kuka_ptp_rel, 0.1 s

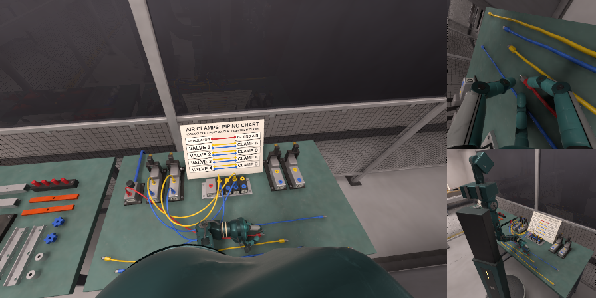R joints 22 -2 62 -88 -98 -60, 185 -284 26, -39 -69 -61, 30 53 -79, 26, tips 0 -21 152, 19 11 152, -18 11 152. Torso joints 830. Base. Head -34 51. Camera 93 -43 869, 52 -35 -78, -56 -83 0

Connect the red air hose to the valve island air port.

PTP_REL {A1 -0.10, A2 0.13, A3 -0.75, A4 0.13, A5 -0.06, A6 0.62}
GRIP(25.8)
